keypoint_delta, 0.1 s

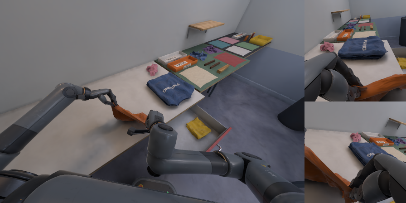R -21 452 252, -31 94 18, 23 -11 97, 0, tips 14 42 124, 24 49 125, 6 53 125, -13 48 121. L -216 455 381, 48 86 -17, -48 10 -87, 0, tips 15 -43 122, 24 -50 125, 6 -49 126, -13 -48 121. Base. Head 9 49. Camera 1437, 0 75 66, 100 0 0

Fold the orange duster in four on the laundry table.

R490518487498500493498501494t509538478i498476487m500487493r500501500 L489516487495500492500501500t507466481i498523488m500513492r500500500 B500500500
